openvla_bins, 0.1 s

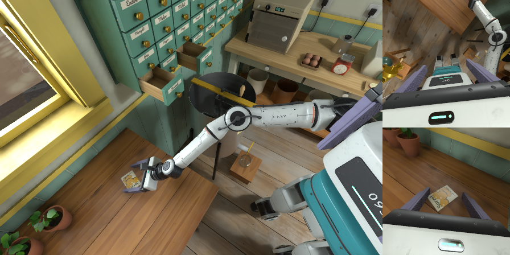R -276 229 809, -80 29 53, 9 -82 57, 104. L 244 83 262, 3 57 82, -18 -80 57, 128. Camera 802, -3 -57 -82

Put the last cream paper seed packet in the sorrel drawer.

134 126 129 128 130 131 197 128 128 128 128 128 128 255
